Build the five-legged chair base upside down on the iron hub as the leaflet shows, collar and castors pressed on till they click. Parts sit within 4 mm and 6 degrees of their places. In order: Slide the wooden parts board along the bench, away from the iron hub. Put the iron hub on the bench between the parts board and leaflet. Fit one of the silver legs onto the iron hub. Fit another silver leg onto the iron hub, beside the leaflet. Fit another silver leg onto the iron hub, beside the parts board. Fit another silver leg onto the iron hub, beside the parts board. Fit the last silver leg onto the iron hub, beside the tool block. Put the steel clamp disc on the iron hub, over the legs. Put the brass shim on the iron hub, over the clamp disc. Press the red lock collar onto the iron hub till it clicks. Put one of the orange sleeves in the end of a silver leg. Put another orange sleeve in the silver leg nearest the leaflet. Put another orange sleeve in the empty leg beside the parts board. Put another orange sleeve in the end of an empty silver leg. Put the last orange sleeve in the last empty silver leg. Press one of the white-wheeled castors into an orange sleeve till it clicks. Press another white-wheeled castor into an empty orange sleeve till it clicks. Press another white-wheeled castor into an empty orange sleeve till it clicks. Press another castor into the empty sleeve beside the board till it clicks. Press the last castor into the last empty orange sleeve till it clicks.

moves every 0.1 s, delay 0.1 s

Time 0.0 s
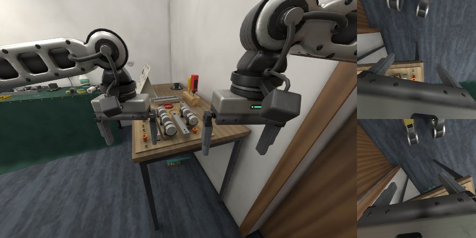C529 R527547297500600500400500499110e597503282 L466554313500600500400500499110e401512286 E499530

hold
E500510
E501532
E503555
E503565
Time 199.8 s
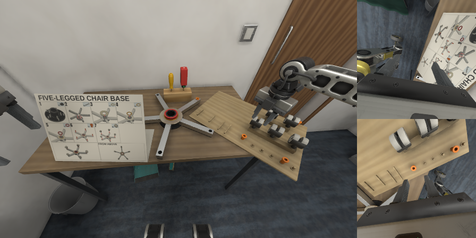C546 R586594334500600500550500414040e618536269 L408558287500600500488500599084e368528233 E500546

R532527467500520500500
R534529465500521500500
R535529465500522500500
R535528465500522500500
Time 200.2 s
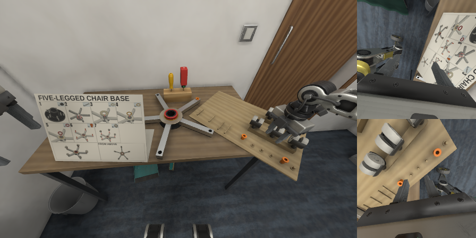C546 R600606320500600500521500402040e625536253 L408558287500600500488500599084e368528233 E500546

R531525469500519500500
R525521475500516500500
R517515483499511500500
R511509489499507500500
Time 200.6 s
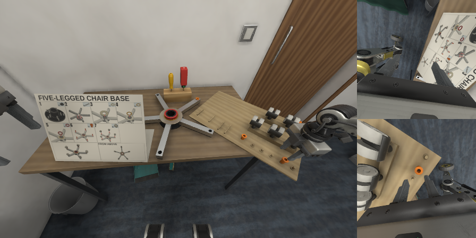C546 R611615309500600500497500400040e627534243 L408558287500600500488500599084e368528233 E500546

R505504495
hold
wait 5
R499500501
hold
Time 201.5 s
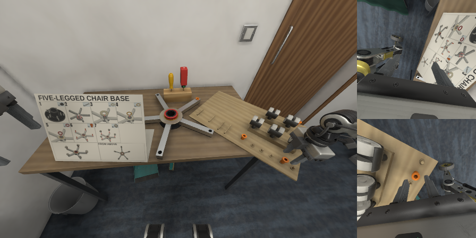C546 R613616307500600500495500400040e627534243 L408558287500600500488500599084e368528233 E500546

hold
hold
R501508501
R501516502501500501500
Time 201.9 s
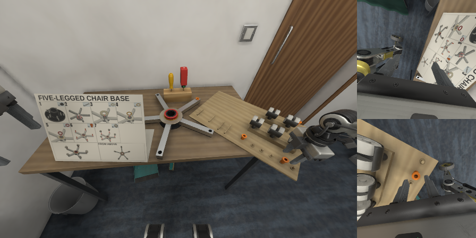C546 R613618308500600500495500400040e627534243 L408558287500600500488500599084e368528233 E500546

R501517501
R500512500
R500507500
hold
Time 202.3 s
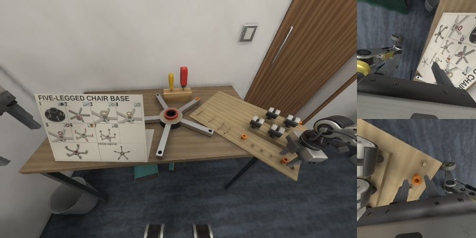C546 R613623308499600500495500400040e627536245 L408558287500600500488500599084e368528233 E500546

hold
hold
R500499500500500500460
hold
hold
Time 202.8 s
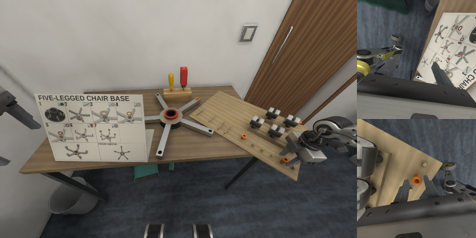C546 R613623308499600500495500400023e627536245 L408558287500600500488500599084e368528233 E500546

hold
R499494501
R499483501
R490475506
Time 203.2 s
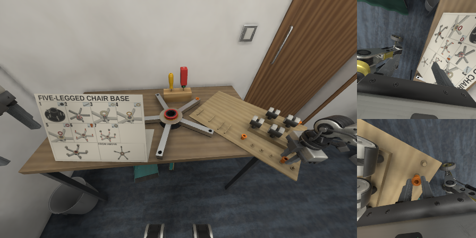C546 R613620308500600500495500400023e627535244 L408558287500600500488500599084e367528233 E500546

R473474514500500501500
R460480521499500503500
R453489524499500504500
R451495526500500504500e490508534
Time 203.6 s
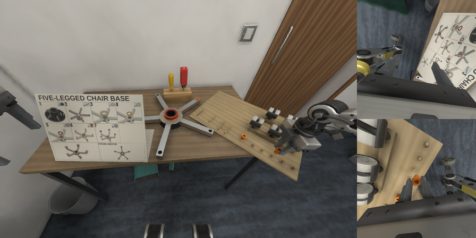C546 R598611316496600500494500400023e625537251 L408558287500600500488500599084e368528233 E500546

R450498527501500503500e487507537
R450498527501500504500
R449499526500500504500
R449499526500500504500
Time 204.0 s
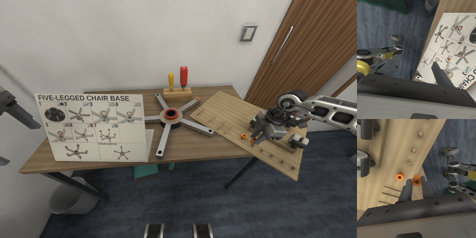C546 R576610328491600500495500400023e618541268 L408558287500600500488500599084e368528233 E500546

R450500526500500504500
R450500527501500504500
R450500527501500504500
R452502525501500504500
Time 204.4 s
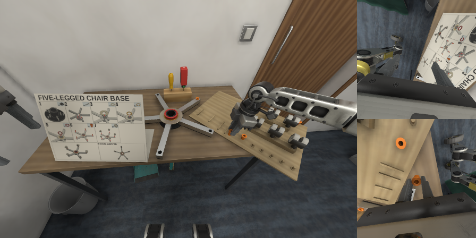C546 R554610339485599500495500400023e606545283 L408558287500600500488500599084e368528233 E500546

R455504523501500503500
R465508518501501502500
R479511511500500502500
R491511505
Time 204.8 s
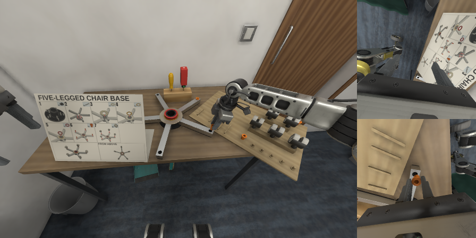C546 R539614347482598501494500400023e595549292 L408558287500600500488500599084e368528233 E500546

R497505502
hold
R500500500
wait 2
R502503500502501500500
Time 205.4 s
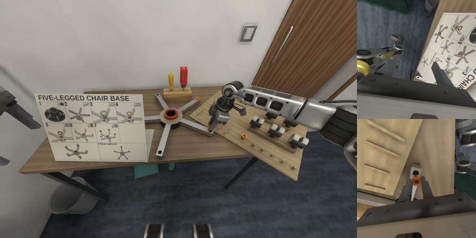C546 R538615347481598501495500400023e594549292 L408558287500600500488500599084e368528233 E500546

R504506500503501501500
R504506500502500501500
R503504500
R502502500
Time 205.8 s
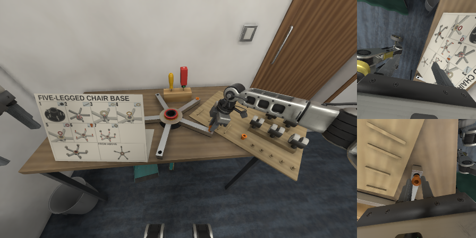C546 R539617347480598504494503400023e595550291 L408558287500600500488500599084e367528233 E500546

R502502500
R502501500
R502501500500500499500
R500502500500500495500
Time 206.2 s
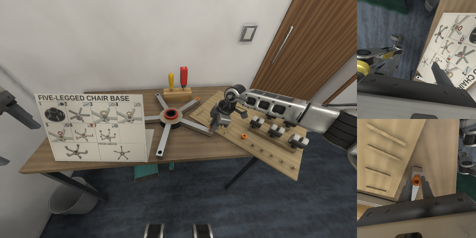C546 R540618347480598504494502400023e596550290 L408558287500600500488500599084e368528233 E500546

R499502500500500490500
R498502500499500487500e484493513
R497502500499500487500
R498501501500500492500
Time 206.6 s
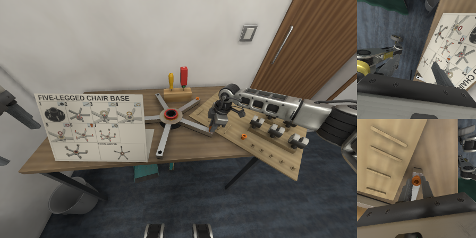C546 R540619347495600503494503400023e590548295 L408558287500600500488500599084e368528233 E500546

hold
hold
R500504500
R500508499
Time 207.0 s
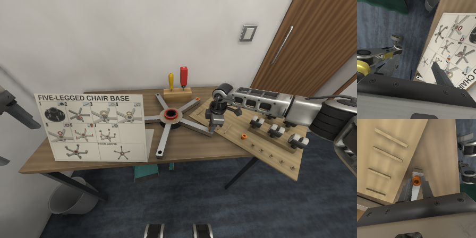C546 R539619348500600503495503400023e589548296 L408558287500600500488500599084e368528233 E500546

R499509499
R499507500
R500505500
R500502500
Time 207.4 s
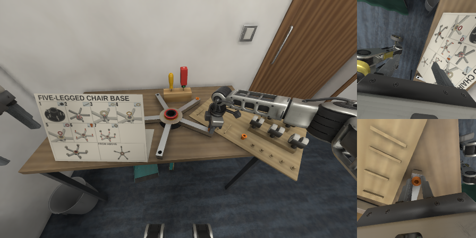C546 R539622347500600503495503400023e588550295 L408558287500600500488500599084e368528233 E500546

hold
hold
R500500500
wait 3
R500500500500500500514
hold
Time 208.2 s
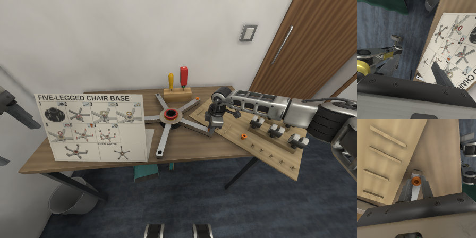C546 R539622347500600503495503400035e588550295 L408558287500600500488500599084e368528233 E500546

hold
hold
R501496500499500500500
R505486499498500500500
R516480498497500500500
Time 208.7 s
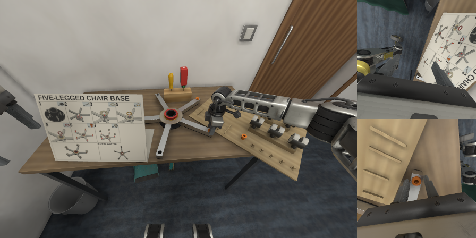C546 R539621347500600502495502400037e589548295 L408558287500600500488500599084e368528233 E500546

R534483494
R550491491
R557498489
R556503489
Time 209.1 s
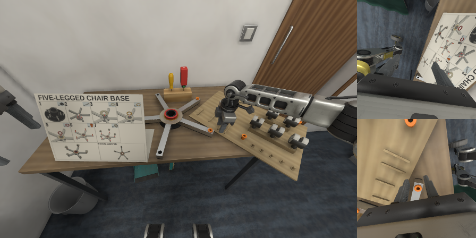C546 R556615344500600500495500400037e601545287 L408558287500600500488500599084e368528233 E500546

R553506490
R547506491
R535504493
R522503496
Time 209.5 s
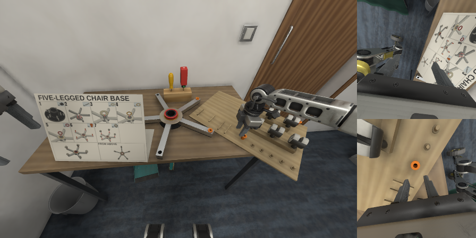C546 R577617340500600500495500400037e611544278 L408558287500600500488500599084e367528233 E500546

hold
R503500500
hold
hold
hold
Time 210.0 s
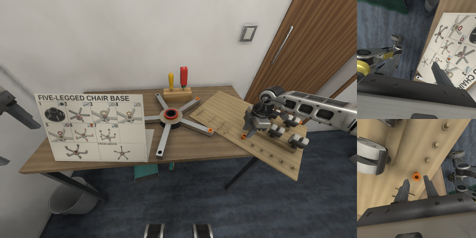C546 R581617340500600500495500400037e612544277 L408558287500600500488500599084e368528233 E500546

R499508500
R498516500501500499500
R499517500
R500513500
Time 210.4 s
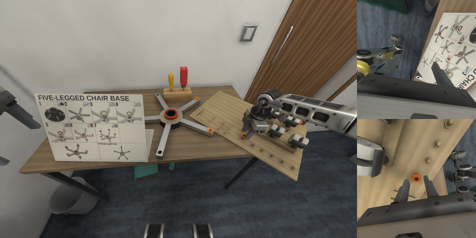C546 R581622340500600500495500400037e611546277 L408558287500600500488500599084e368528233 E500546

R500507500
hold
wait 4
R500500499
hold
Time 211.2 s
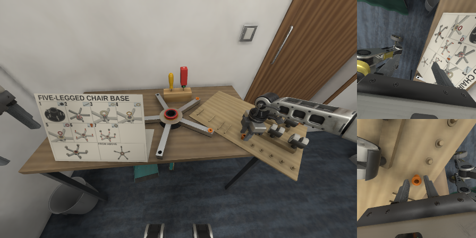C546 R581624340501600500495500400037e610547277 L408558287500600500488500599084e368528233 E500546

hold
hold
R500500500500501500463
hold
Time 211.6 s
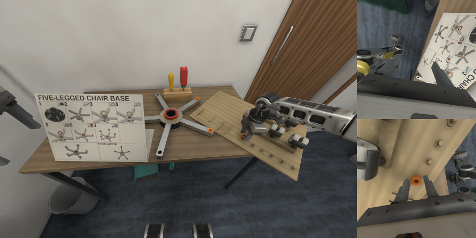C546 R581624339501600500494501400022e610547277 L408558287500600500488500599084e368528233 E500546

hold
hold
R500493500500499501500
R499482499499499501500
R491474494499491501500
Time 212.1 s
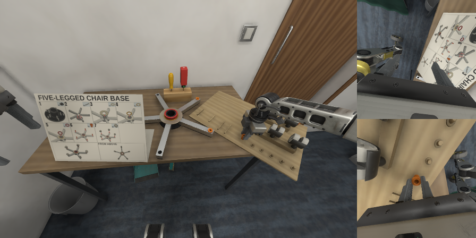C546 R581622339500600500494500400022e611545277 L408558287500600500488500599084e368528233 E500546

R478473486500478501500e505486498
R467477480500468502500
R463484476499464502500
R462491475498463502500
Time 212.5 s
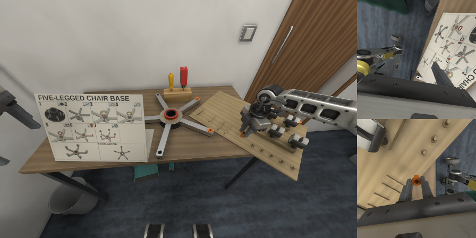C546 R570611333498600500529500404022e613541276 L408558287500600500488500599084e368528233 E500546

R461494475498463502500
R461495476498463502500
R461495477499462502500
R461495478498462502500
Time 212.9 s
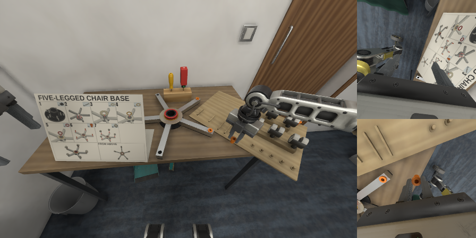C546 R554609322497600496576500435022e610542280 L408558287500600500488500599084e368528233 E500546

R461495481498463501500
R461495484498463501500e477499523
R460496486498463501500
R460495489497463501500
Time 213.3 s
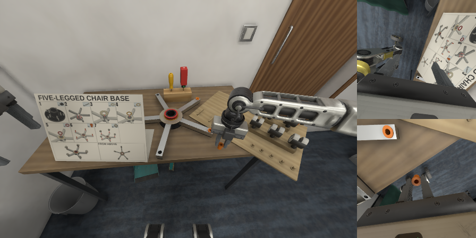C546 R537606314499600492599500486022e600542289 L408558287500600500488500599084e368528233 E500546

R459495492497463500500
R459495495498463500500
R458495498499463500500
R458495501499463499500
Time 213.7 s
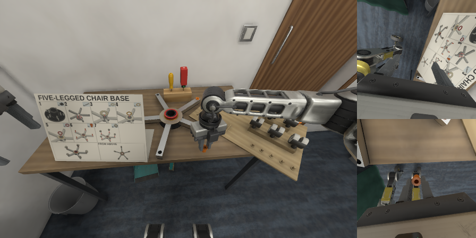C546 R519604311505599489591500540022e583542300 L408558287500600500488500599084e368528233 E500546

R457495503499463499500
R457496505499462499500
R457496507499462499500
R457499507499463498500
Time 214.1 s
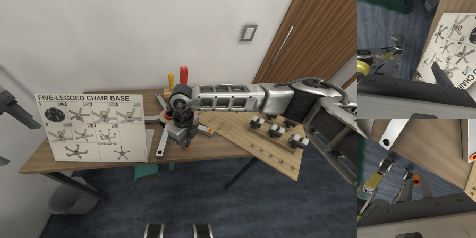C546 R500602313512599491556500583022e562541306 L408558287500600500488500599084e368528233 E500546

R456502508500463498500
R459510508500464499500
R463521507500468499500
R473528505500477499500
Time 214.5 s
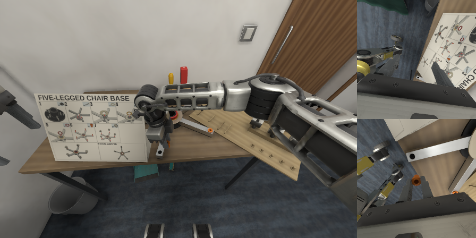C546 R482605316518598498505501600022e541541305 L408558287500600500488500599084e368528233 E500546

R486526502501488500500
R496519501501496501500
hold
hold
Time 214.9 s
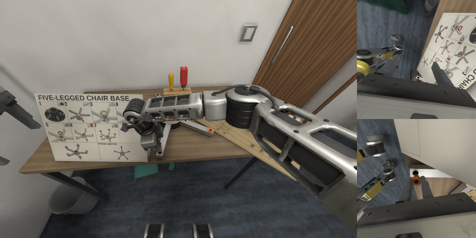C546 R477615317519598502489500599022e536545303 L408558287500600500488500599084e368528233 E500546

hold
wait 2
R501505499
R500509498500500499500
R499508499
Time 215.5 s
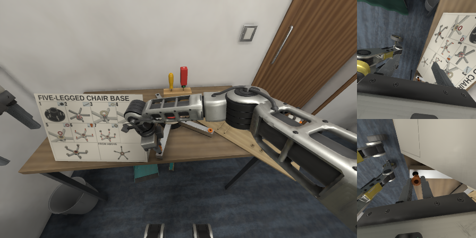C546 R477616317519598502489500599022e536546303 L408558287500600500488500599084e368528233 E500546

R498504499
R498502500
R498501500
R497502500
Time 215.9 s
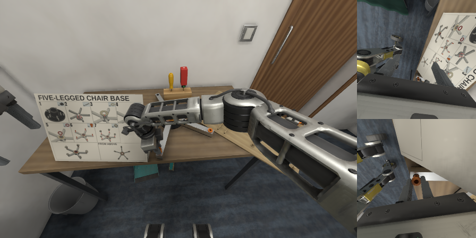C546 R476617317520598502489500599022e534546303 L408558287500600500488500599084e368528233 E500546

R497502499500500501500
R500502500499500505500
R503502500499500510500
R504502501499500513500
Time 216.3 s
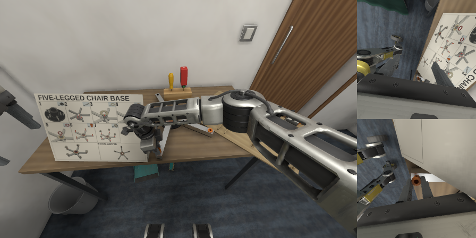C546 R476618316515599501489500599022e539547304 L408558287500600500488500599084e368528233 E500546

R503501501499500513500
R502501500499500508500
hold
hold
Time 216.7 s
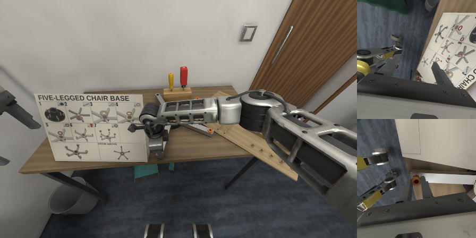C546 R477619316500600500489500599022e547549304 L408558287500600500488500599084e367528233 E500546

R500500500
hold
R499504501
R498508501
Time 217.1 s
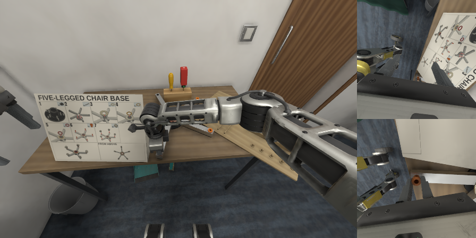C546 R477619317500600500489500599022e546549304 L408558287500600500488500599084e368528233 E500546

R498509500
R498507500
R499505500
R500502500
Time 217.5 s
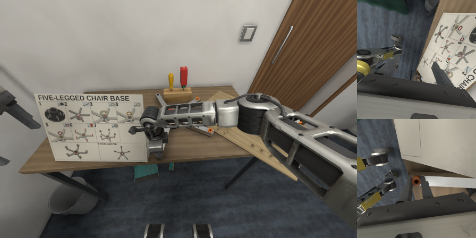C546 R476622317500600500489500599022e545550304 L408558287500600500488500599084e368528233 E500546

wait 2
R500501500500500500515 L500500500500500500460
L500500500500500500460
L500500500500500500460
L500500500500500500485
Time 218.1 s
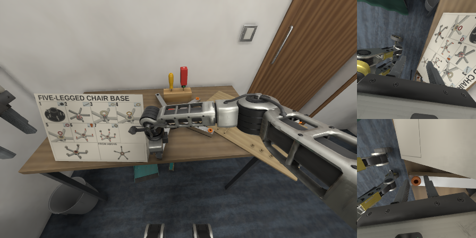C546 R476622317500600500489500599037e545550304 L408558287500600500488500599044e368528233 E500546

hold
hold
R502495499 L501500504
R504483499 L504500509
R513472498 L509500519
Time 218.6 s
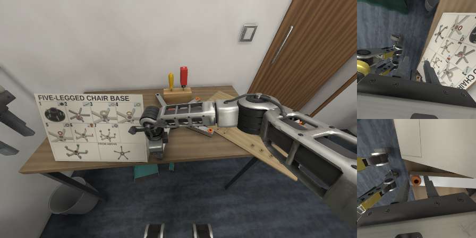C546 R477621316500600500489500599037e546549304 L408558288500600500488500599039e368528235 E500546

R527466493 L515500530
R540466490 L520500540
R547469488 L523500547
R550473487 L524500551
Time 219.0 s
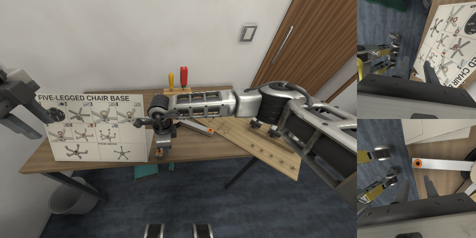C546 R489606313500600501489499599037e564541306 L415558302500600500488500599039e371525254 E500546

R550475487 L525500553
R551476487 L526500553e525490548
R552476487 L526500553
R551476486 L525499553
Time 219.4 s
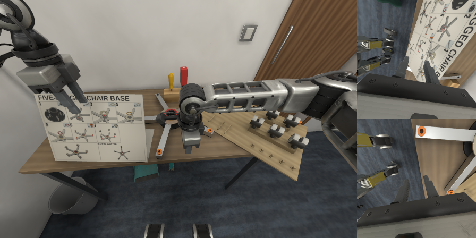C546 R511596308500600501489499599037e586534299 L426558325500600499488501599039e382521275 E500546

R551476487 L525500553
R551476487 L524500553
R552475486 L524500551
R552475486 L521500543
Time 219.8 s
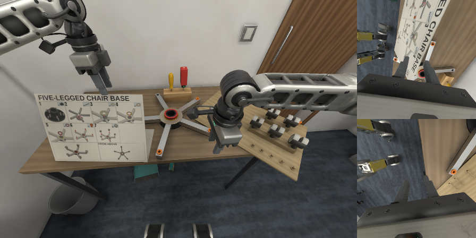C546 R533585302500600501489499599037e606529285 L437558348500600499488501599039e399519292 E500546

R552476487e538488451 L515500533
R551476487 L510500523
R551476486 L506499515
R551475486 L503499509
